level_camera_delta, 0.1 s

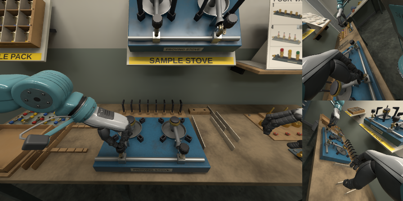R 386 254 195, -20 96 18, -72 -27 64, 45, tips 15 17 124, 22 76 125, 4 77 125. L -99 285 195, 1 100 2, -97 1 -26, 0, tips 14 -35 125, 21 -48 125, 4 -52 124. Base. Head 0 33. Camera 438, 0 54 84, 100 0 0

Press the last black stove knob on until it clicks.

R500500502500500500501t500499500i500500500m500501500 L498518499499501501499t502491498i500503499m500500500 B500500500 E499500
